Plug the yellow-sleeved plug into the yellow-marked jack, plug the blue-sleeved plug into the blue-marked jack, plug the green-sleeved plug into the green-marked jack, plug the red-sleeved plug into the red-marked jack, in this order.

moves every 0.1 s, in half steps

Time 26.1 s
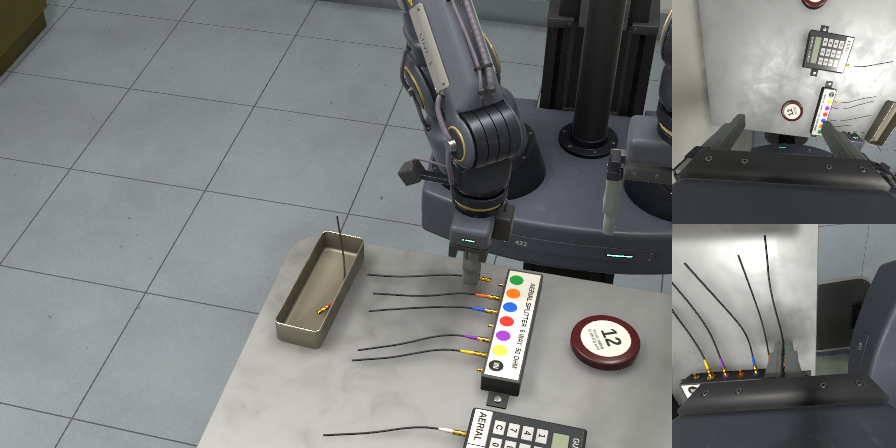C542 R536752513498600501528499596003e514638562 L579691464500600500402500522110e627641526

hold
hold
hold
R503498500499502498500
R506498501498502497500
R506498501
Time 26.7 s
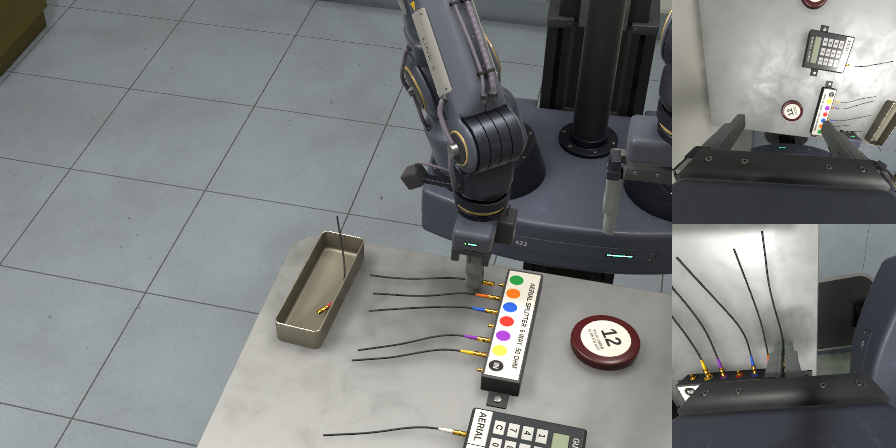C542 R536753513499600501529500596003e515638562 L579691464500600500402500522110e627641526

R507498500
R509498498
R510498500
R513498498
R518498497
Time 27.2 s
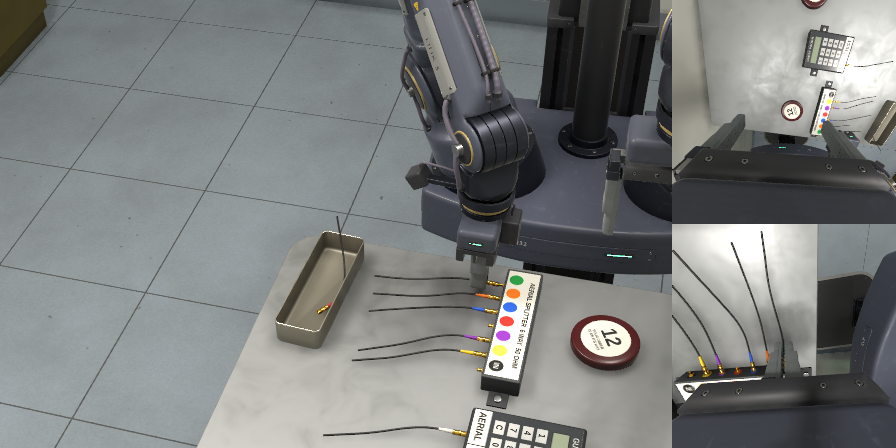C542 R538753513499600501529500596003e515638561 L579691464500600500402500522110e627641526

R521498494
R524498495498500497500
R522498496
R518498497
hold
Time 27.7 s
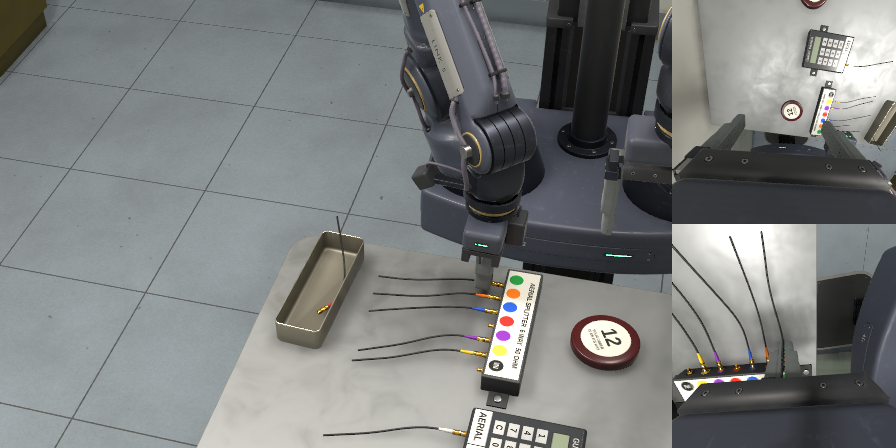C542 R539753512498600501529500596003e517638560 L578691464500600500402500522110e627641526

hold
R509498498
R503498500
R501498502
R500498503
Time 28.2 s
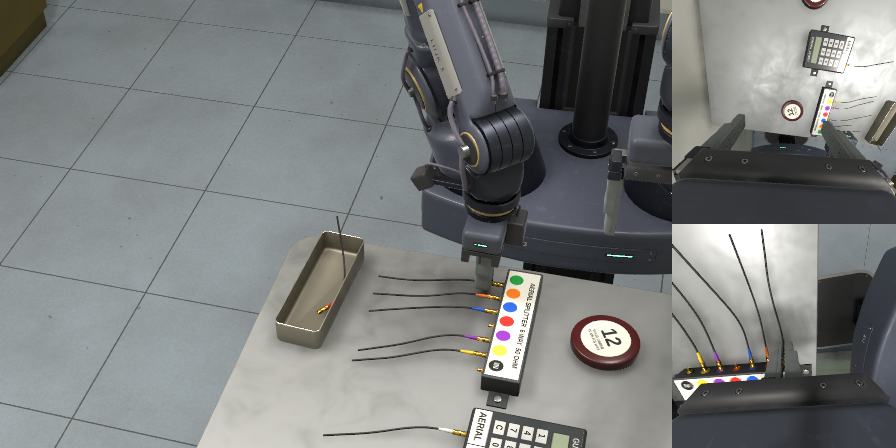C542 R539753512499600500529500596003e516638560 L579691464500600500402500522110e627641526

hold
L501498502
hold
hold
R498496501500500500510
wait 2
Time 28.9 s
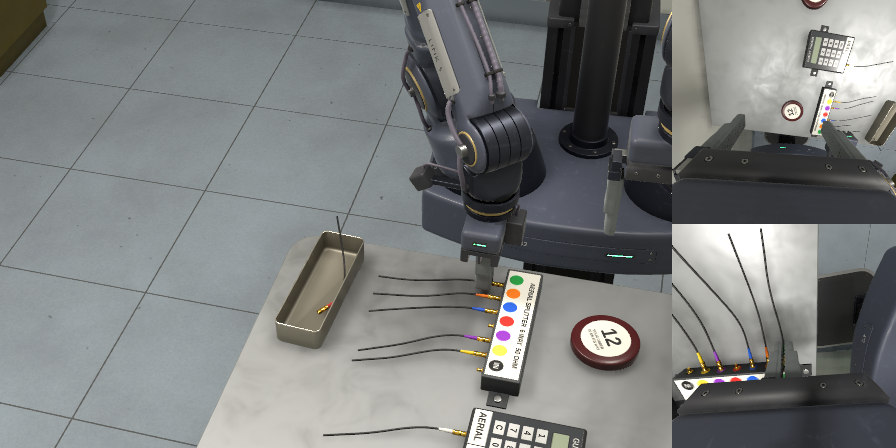C542 R539753512500600500529500596003e516638561 L579691464500600500402500522110e627641526

L500498503
R500498503
hold
hold
hold
R501478502
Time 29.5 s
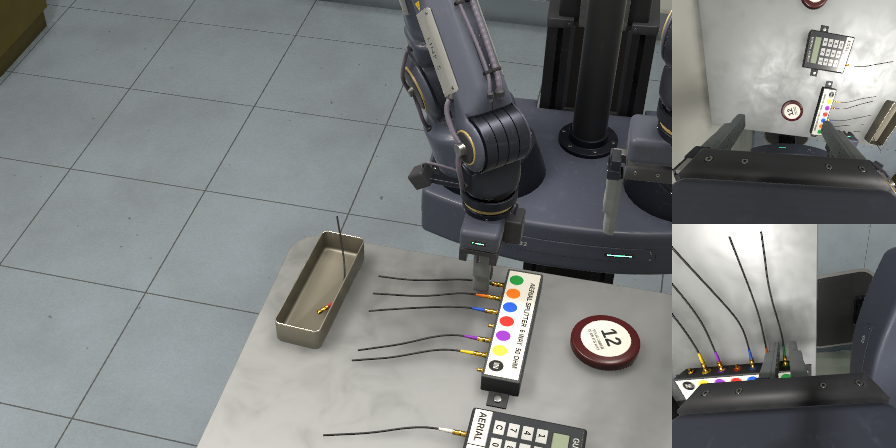C542 R539753512500600500529500596013e515638561 L579691464500600500402500522110e627641526

R496454501500504500500
R479436498500526500500
R458438494501550502500
R437460490501576502500 L500500503
R422484486501594502500
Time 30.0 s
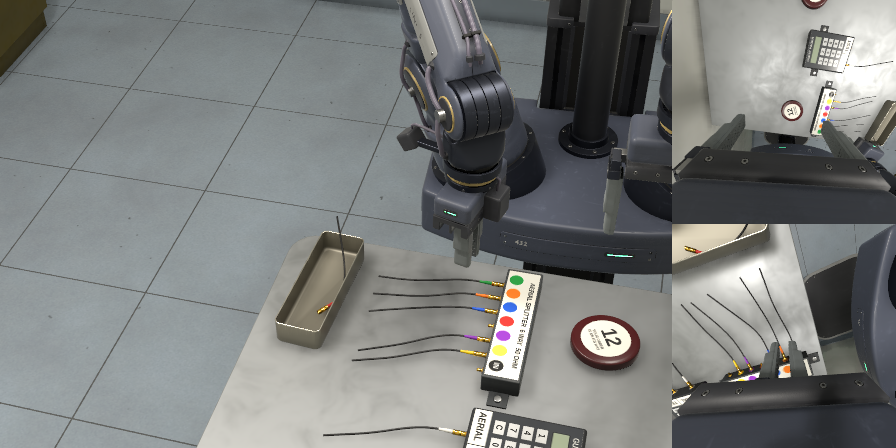C542 R531740511499600500558500582013e512636572 L579691464500600500402500522110e627641526

R416498485501604502500
R419498486501600502500 L501498502
R437498490500578500500
R455500494500554500500
R469500496500538503500e524496489
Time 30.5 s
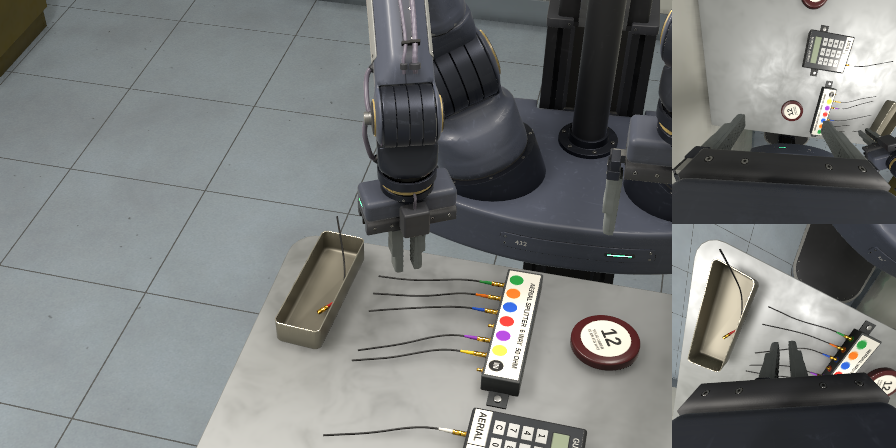C542 R513740508500600502598499519013e510637571 L579691464500600500402500522110e627641526

R472500496501536502500e547492482
R474498495501536502500e554492479
R462498493500546500500e563494467
R450498493500562500500e578498451
R437498490500574503500e589508433
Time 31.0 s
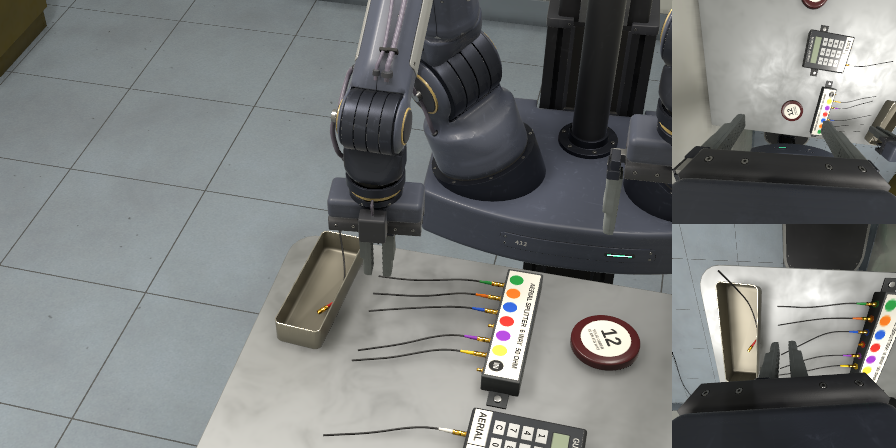C542 R503740506501600502597499477013e525635564 L579691464500600500402500522110e627641526

R426502488501582502500e590528407
R419506486500586500500e585550381
R430512487500568500500e554552392
R448514491498542501500e521542422
R472510499498520501500e503524460
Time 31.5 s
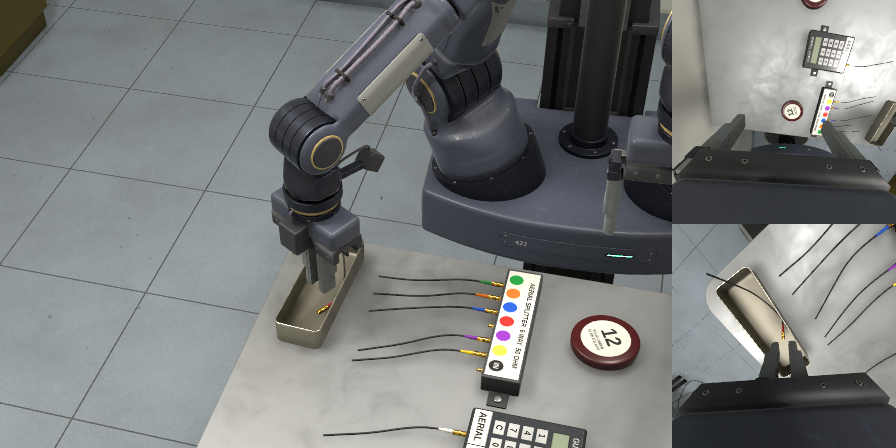C542 R486742502502600502566500425013e542645540 L579691464500600500402500522110e627640526

R488504501
hold
hold
R504516499500500503500e511512484
R506534498e521524469
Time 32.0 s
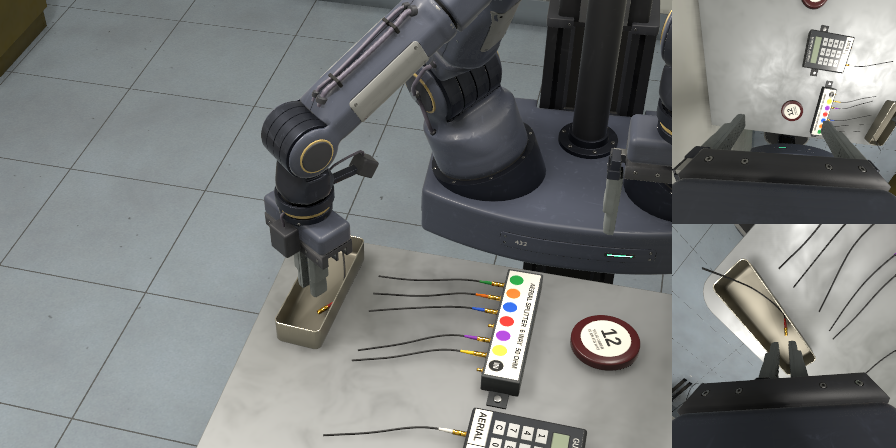C542 R485744502501600501564500423013e542647537 L579691464500600500402500522110e627640526

R504544499e521534459
R501542502498500501500e515532461
R500532503e511526469
R501522502e509520478
R501512502e503512488
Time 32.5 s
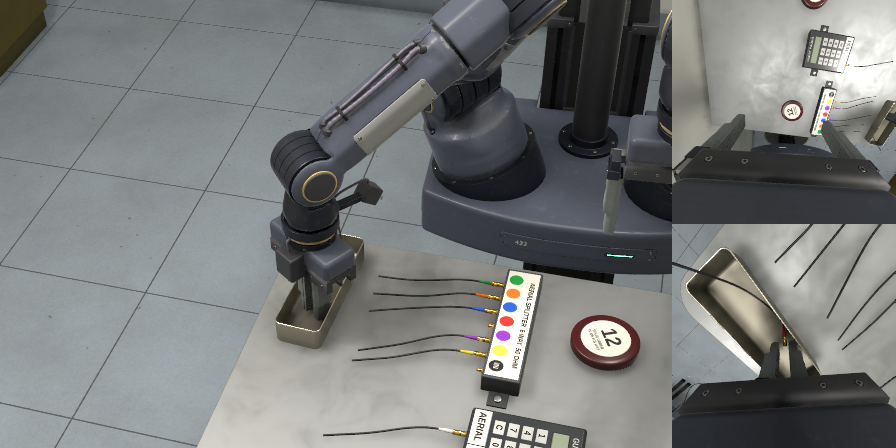C542 R485754502500600501564501423013e546654528 L579691464500600500402500522110e627641526

Re502504496
hold
hold
R501500502500500500487
hold
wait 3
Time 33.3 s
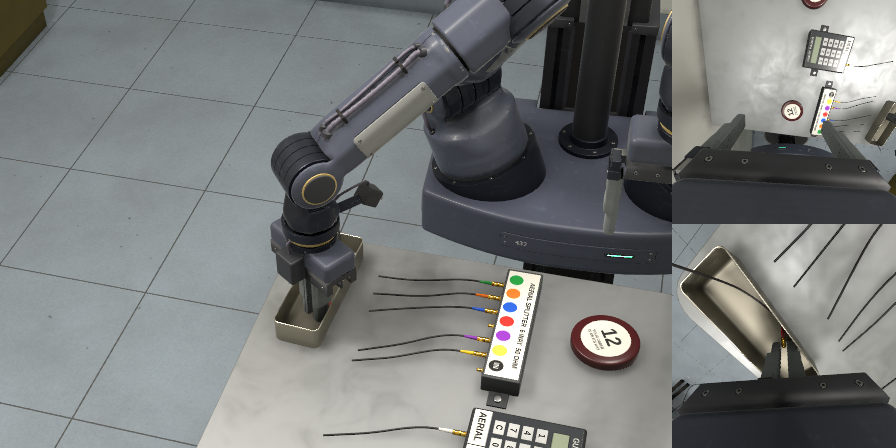C542 R485754502500600500564500423006e546655528 L579691464500600500402500522110e627641526

hold
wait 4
R500496503500498500500
R498492501500490500500
R494492502499474498500
R491496504500458500500
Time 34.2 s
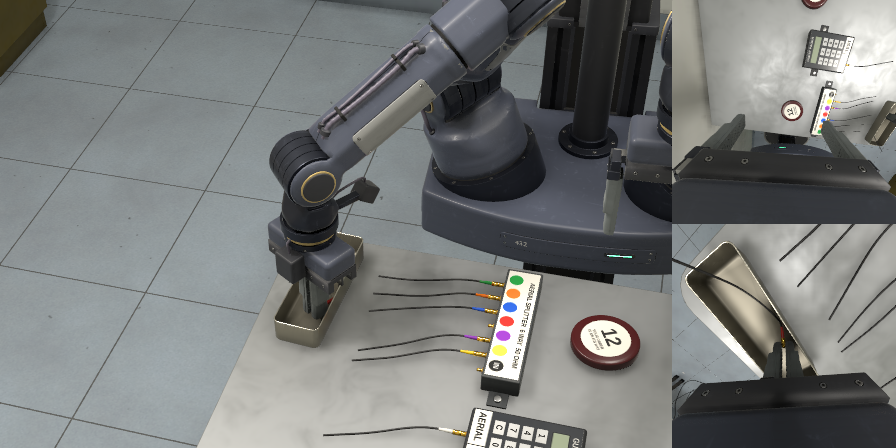C542 R484753502500600501570500429005e545653529 L579691464500600500402500522110e627641526

R488500507500456500500
R491504504500464500500
R495504504500480500500
R498500501498492501500
R501498502
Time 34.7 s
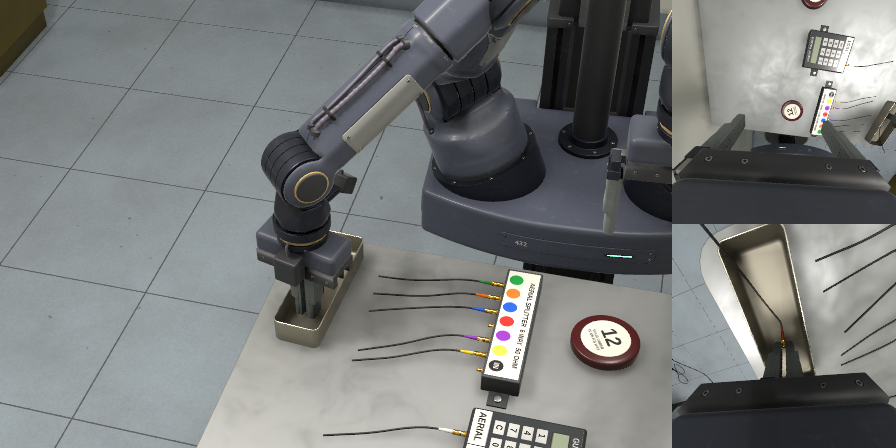C542 R482754503500600500586500449005e541651531 L579691464500600500402500522110e627641526

R501498502
R501500502500500500510
R501500502500500500508
R501498502
hold
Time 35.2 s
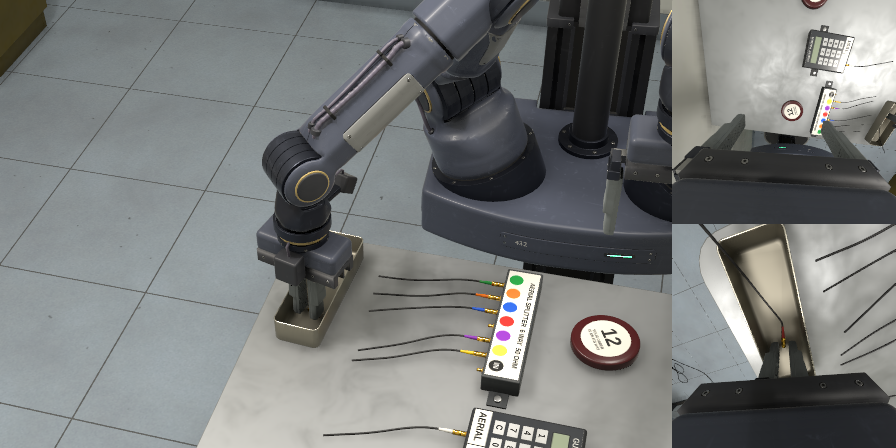C542 R482754503500600500586500449013e541651531 L579691464500600500402500522110e627641526

hold
hold
hold
hold
hold
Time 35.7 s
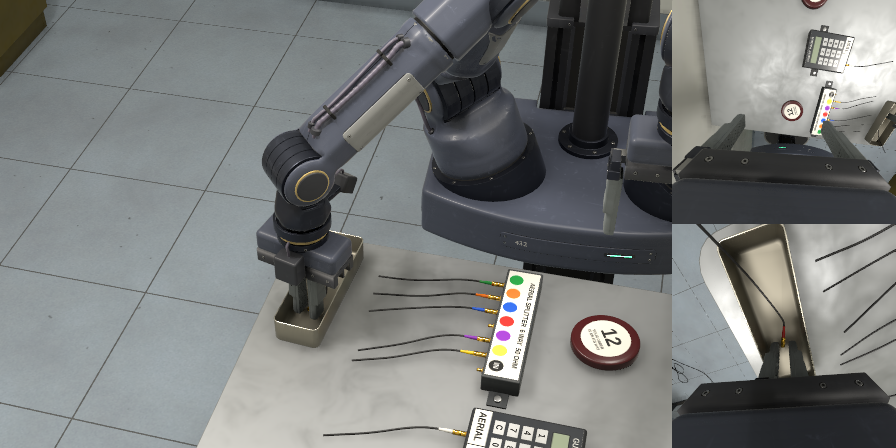C542 R482754503500600500586500449013e541651531 L579691464500600500402500522110e627641526

hold
R499496506500510500500
R500492510500520500500
R509494518500520500500
R518498527500514500500
